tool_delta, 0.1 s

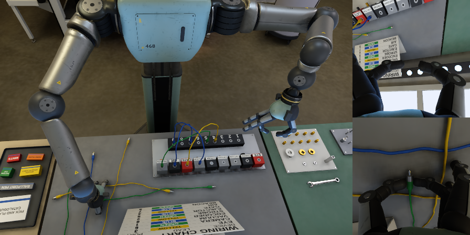R -292 1047 244, -1 99 12, -14 -12 98, 10, tips 0 -17 128, 23 79 144, 0 11 131, -23 79 144. L 391 678 398, -9 94 -34, 97 0 -25, 25, tips 0 22 129, 23 -102 129, 0 -20 130, -23 -103 129. Base. Camera 1049, 4 83 56, 100 -5 0

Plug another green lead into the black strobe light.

R500501503502500500520t500489501i500512494m500514499r500513493 L500500500500500500499t500500500i500499500m500500500r500500500 B500500500
